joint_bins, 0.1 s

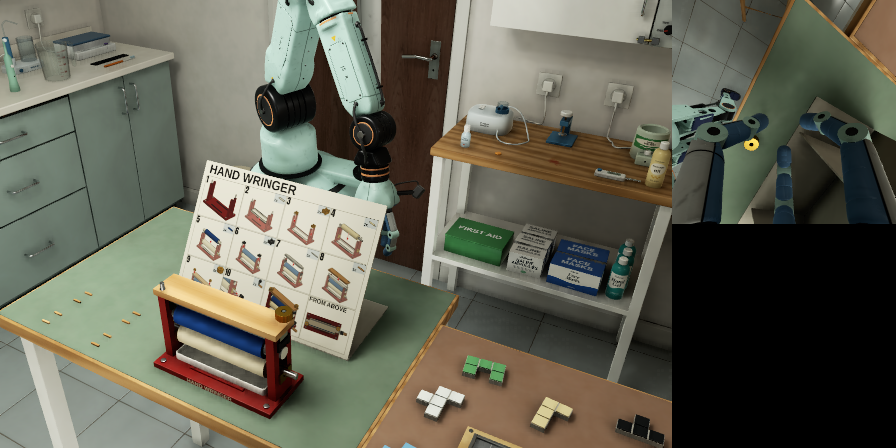R joints -63 18 131 -23 18 83, 184 364 103, 12 16 -98, 99 0 12, 41, tips 0 -29 147, 25 14 147, -25 14 146. Torso joints 301. Base. Camera 1246 833 816, -76 -41 -50, -48 88 1

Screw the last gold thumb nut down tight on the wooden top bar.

133 130 133 131 128 106 74 128 128 128 128 128 128 128 128 128 128 128 128 128
